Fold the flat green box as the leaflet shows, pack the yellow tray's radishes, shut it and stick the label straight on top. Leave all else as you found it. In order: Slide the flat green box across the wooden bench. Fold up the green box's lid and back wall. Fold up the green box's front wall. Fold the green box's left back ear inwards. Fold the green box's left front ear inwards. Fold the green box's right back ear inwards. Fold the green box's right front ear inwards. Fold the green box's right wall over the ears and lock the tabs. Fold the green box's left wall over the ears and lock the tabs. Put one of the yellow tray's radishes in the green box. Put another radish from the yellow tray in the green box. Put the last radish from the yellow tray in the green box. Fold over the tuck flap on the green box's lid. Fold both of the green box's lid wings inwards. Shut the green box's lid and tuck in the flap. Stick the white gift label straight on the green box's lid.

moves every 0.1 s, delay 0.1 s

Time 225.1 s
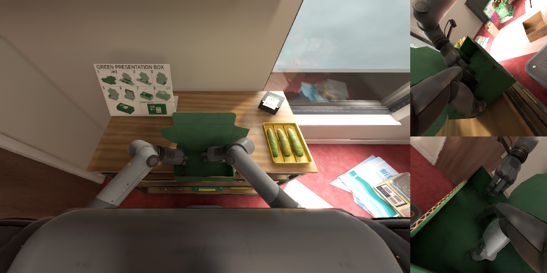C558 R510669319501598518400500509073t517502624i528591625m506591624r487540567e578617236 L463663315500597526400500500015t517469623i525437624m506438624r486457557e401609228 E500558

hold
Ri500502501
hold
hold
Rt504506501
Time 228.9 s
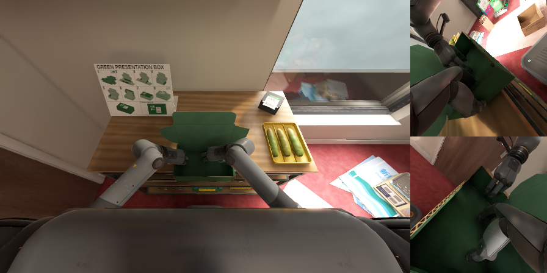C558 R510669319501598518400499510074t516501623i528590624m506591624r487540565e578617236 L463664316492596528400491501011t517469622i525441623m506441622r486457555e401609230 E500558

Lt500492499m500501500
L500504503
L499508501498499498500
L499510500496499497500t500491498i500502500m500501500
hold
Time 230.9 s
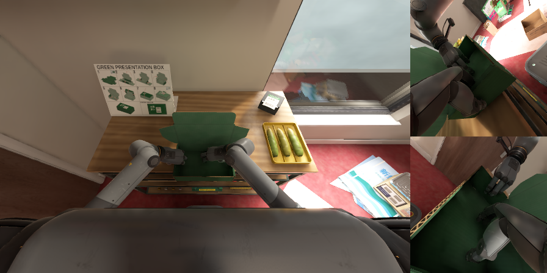C558 R509669319501598518400499510073t515501623i528591624m506591624r487540565e577617237 L463663316499596527400498501007t517469623i524446623m506446622r486457556e400608230 E500558

L499521501t502481494i500503499m500502499
L499520501t502483495i500501499m500500499
Lt501485496m500499501r500500501
L498518500497499499500t501486497i500499500m500499501
L498518500497499500500t501487497m500498501
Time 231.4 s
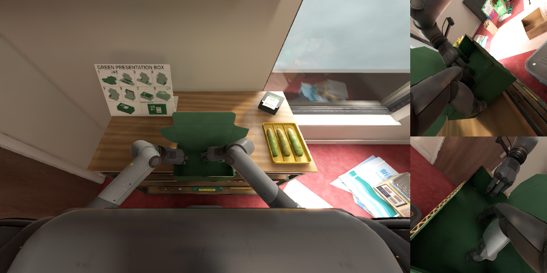C558 R509669320501598518400499510073t515501623i528591624m506591624r487540565e577617237 L464664317498596528400497501009t517471624i524446622m506445622r486457555e400609230 E500558

L499518500497499502500t501488497i500499501
L499517500497499503500
L499517500496500503500t501489497
L499517500497500502500
L499518500t501490498
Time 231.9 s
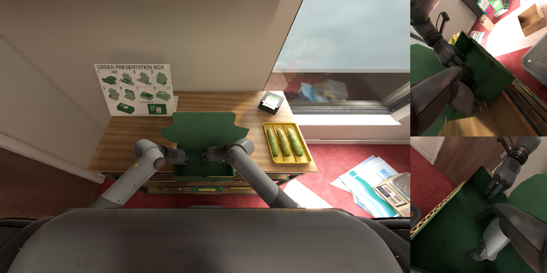C558 R509669320501598518400499510073t515501623i528591624m506591624r487540565e578617237 L464664317491596528400490500010t517470623i524444624m506444623r486458553e401610231 E500558

hold
L499517499496500499500m500499501
hold
Li500499500
L498516500
L498515500497500497500t502484496i500502499m500502499r500500505
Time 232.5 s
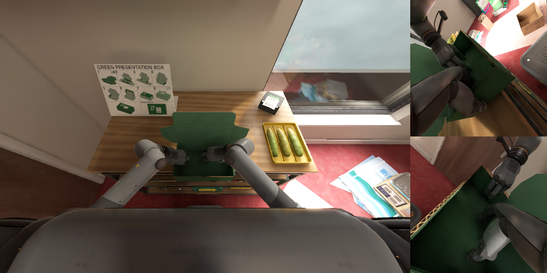C558 R509669320501598518400499510073t515501624i528591624m506591624r487540565e578617237 L464665317490595528401489500011t516471624i524444623m506443623r486458552e402610232 E500558

L497512500497500492500t503474491i499508497m500507496r500500506
L496510500496500489500t504465485i499512495m500511494
L497510500497499491500r500500504
L497512500497499495500t505463485i499509496m500507497r500500503
L497512501
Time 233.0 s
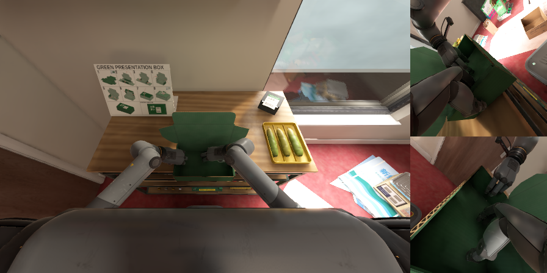C558 R509669319501598518400499510073t515502624i528591624m506591624r487540565e577617237 L464664316498596528400498501007t516472624i524448622m506448621r486457554e400608230 E500558

Lr500500502
Lt505463484m500507496
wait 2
L497514501t504466487i499507497m500505497
L498519501t504470489i500505498m500503498
L499522501t503473491i500504499m500502499
Lt503475492i500502499m500501500
L498520500t502476492
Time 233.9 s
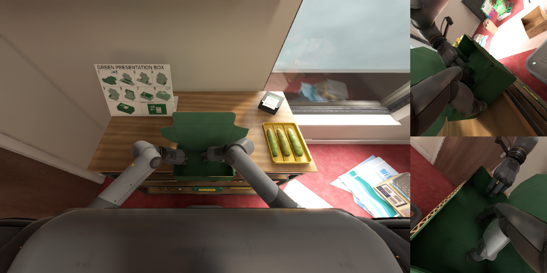C558 R509669320501598518400499510073t515502624i528591624m506591624r487540565e577617237 L464664317498596529400497501008t516473624i524448622m506449621r486457554e400609231 E500558

L498519500496499498500t502476493i500501499m500500501
L498519500496499501500t502477493i500501500
L499518500496499502500t502478494
L500518500496499503500i500501500m500500499
L500518500496500504500t502479494
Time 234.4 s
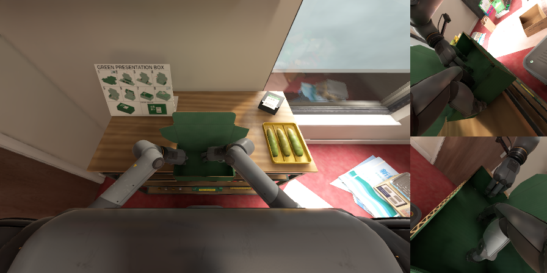C558 R509669320501598518400499510073t515501624i528591624m506591624r487540565e578617237 L464665317492596528400492500008t516472624i524447623m506447622r486458553e401610232 E500558

L500518500497500504500
L500517500497500502500m500501500
L500517500
hold
Lt503481495m500501500
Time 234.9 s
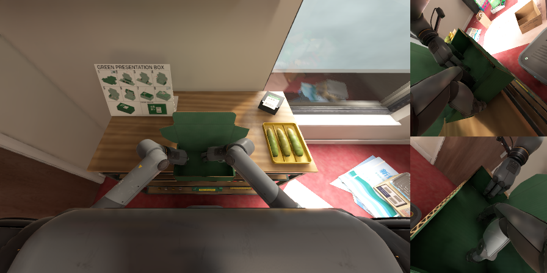C558 R509669320501598518400499510073t515501623i528591624m506591624r487540565e578617237 L464665317486595528401486500008t515471624i524446623m506447622r486458553e402610233 E500558

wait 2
L499515500t503477493i500504498m500502499
L499512500t505467487i499509496m500507496r500500504
L499508500t505464485i499510495m500508496
L498504500m500508496
R502514500 Lr500499503
Li499511495m500509495
L500505501
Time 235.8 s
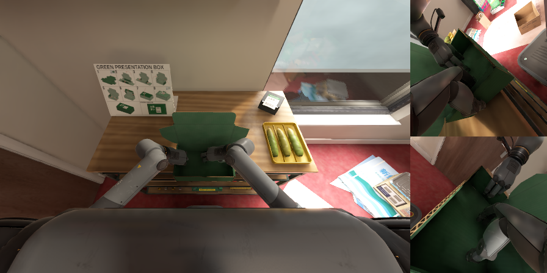C558 R509669319501598518400499510073t515501624i528591624m506591624r487540565e578617236 L464665316486595527401485500007t515470624i524446623m506447622r486457554e401610232 E500558

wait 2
L499505501497500495500
L498505501497500492500
L497505501498499491500t506465485
L496506501498499491500i499510496
L495506501497499491500i499509496m500507496
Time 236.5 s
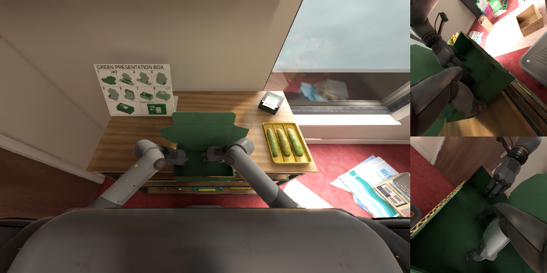C558 R509669319501598518400499510073t515501623i528591624m506591624r487540565e577617237 L464664316492596528400492501007t515471624i524448622m506448621r486457555e400609231 E500558

L494507501497499491500
hold
hold
hold
L495508502496498499500
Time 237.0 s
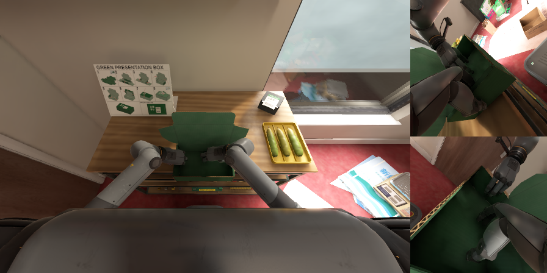C558 R509669319501598518400499510073t515502624i528592624m506591624r487540565e577617237 L463664316497596528400496502007t516472624i524449622m506449621r486456556e399608230 E500558

L496508502496498503500
L496508501497498504500
L497507501497498505500i499509496
L497507501497499506500m500508496
L497507501498499506500t505466485i499510495
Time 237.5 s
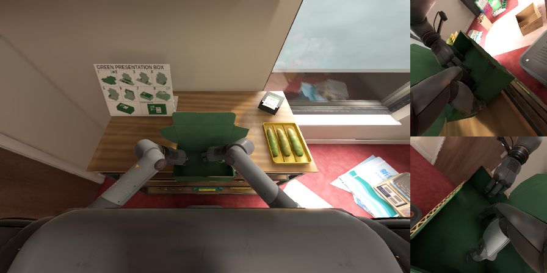C558 R509669319501598518400499510074t515501623i528591624m506591624r487540565e577617236 L463664316486595527401485501005t515469624i524447622m506448621r486457555e401609233 E500558

L497506501498499504500
L498505501498499502500
R502513500 L498505501t506469486i499511495m500509496
hold
hold
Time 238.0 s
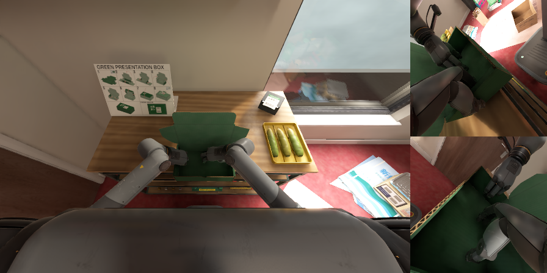C558 R509669319501598518400499510074t515501623i528591624m506591624r487540565e578617236 L463665316481594527402480500004t515468623i524447622m506447621r486457555e401610233 E500558

L498508501t505473489i499509496m500507497
L499514501t505476491i499508497m500506498
L499516501t504478492i499507497m500505498
Li500504499m500502500
Lt504478492i500503499
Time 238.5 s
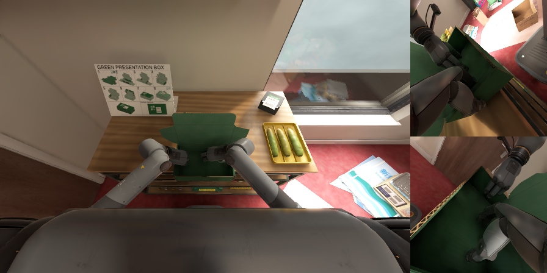C558 R509669320501598518400499510073t515501623i528591624m506591624r487540565e578617237 L463665316481594528402480500004t515469623i524448622m506449620r486457554e401610234 E500558

R502514500 Lt504478493m500501500
Lt504479493i500502499
Lm500501500
Lt504480494
Li500502500
L498514501
R502510500 Lt504475491i500505499m500503499
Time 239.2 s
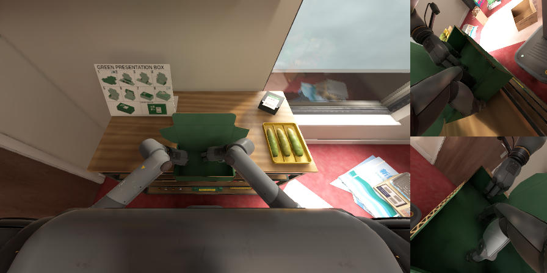C558 R509669320501598518400499510073t515501623i528591624m506591624r487540565e578617237 L463666316480594528402479500005t515469623i524447622m506448621r486457554e402610234 E500558

R502503500 L498512500t504474491i500506498m500504499
R502488500 L498510500498500499500t505473490
R501469500500500500500 L498507500
R501455501r500500501 L499505499499500499500
R500451501t500499500e503498505 L499503499m500504498
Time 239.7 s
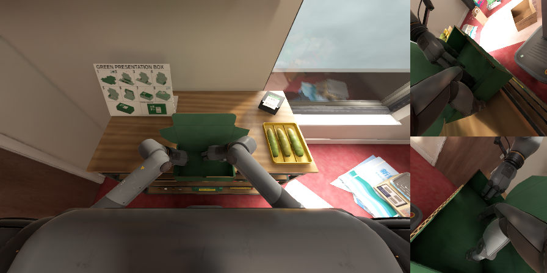C558 R510660318501598518400500510072t517503624i528592625m506591624r487540565e580616236 L463665315480594528402479500004t515468623i524447623m506448621r486457554e401610232 E500558

R500454503500502501500r500500501e499500507 L499502500
R501463506500505501500e497501508 L500502501
R501474511500508500500e494502509 L501502506500499499500
R501484516500511500500 L501502513
R501490519500512500500 L501503520499499499500t504475490i499508496m500506497
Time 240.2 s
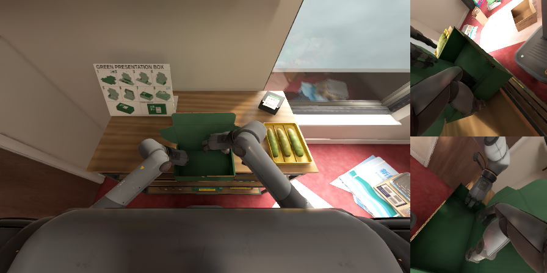C558 R510640321502598518401499517073t517502624i528592625m506591624r487540566e579617240 L463665316480594528402480500004t516467623i524446623m506447622r486457555e401610233 E500558

R501493520499513500500 L502503526499498500500
R501494520500513500500 L502502528
R501494519500513500500 L502502528
R501495516500510500500 L502502527499499499500t503476491i499509496
R500497511500507500500 L502502525
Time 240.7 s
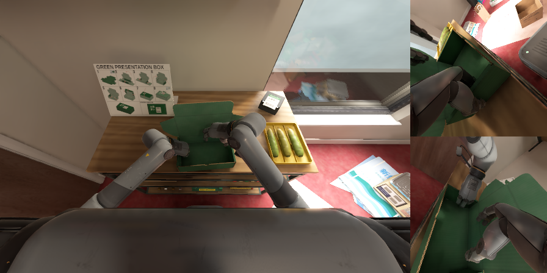C558 R511635331506598517409499541073t517502624i528592625m506591624r487540566e572619245 L465665329480594527402479498004t516467623i524445623m506447622r486457555e405612246 E500558

R500499506500504500500 L502502521500499499500
L501502515500499500500
L501502509
hold
hold
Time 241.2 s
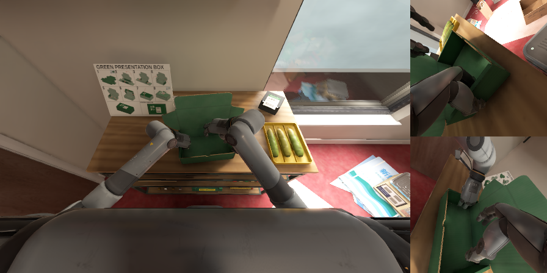C558 R511634334507598516411499546073t517502624i528592625m506591624r487540566e572619246 L465665337479594527402479496004t516467623i524445623m506447622r486457555e407612252 E500558

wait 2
Rt500497500i500504501m500503501r500499505
Rt500491499i501509500m500508500r500502526
Rt500487498i501510499m500513500r498529550
Rt500488498i501509498m500513499r496556548 Lt502477491
Ri501506499m500508500r495557528
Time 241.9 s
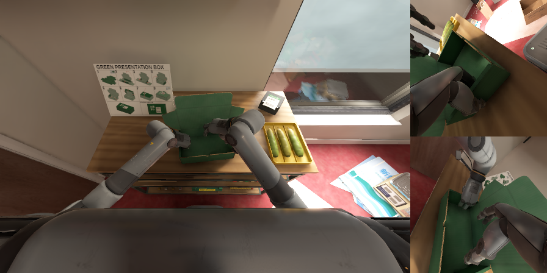C558 R511635334507598516411499546093t516492623i529601624m506601625r487552607e572619246 L465665337479594527402479496004t516467623i524445623m506447622r486457555e407612252 E500558

Rr497537506
Ri500501500m500501500r499516498
Rr499510498
Rt500505502i499495501m500495500r500498499
Rt500511502i499489501m500489500r501489500 L500502501500501499500e502502499
